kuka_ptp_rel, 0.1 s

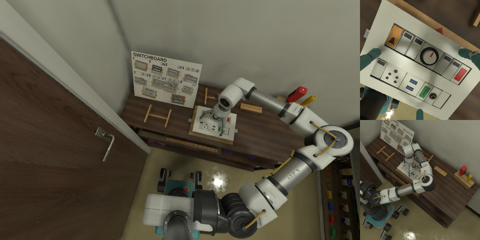R joints 124 49 -117 107 -77 78 -29, 505 -182 86, 0 0 -100, -15 -99 0, 163, tips 0 -89 200, 76 44 200, -76 44 200. Torso joints 237. Base. Camera 161 -3 954, 36 4 -93, 9 -100 0

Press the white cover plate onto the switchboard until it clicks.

PTP_REL {A1 -0.36, A2 -0.03, A3 -0.11, A4 0.05, A5 -0.33, A6 -0.34, A7 0.12}
GRIP(165.7)
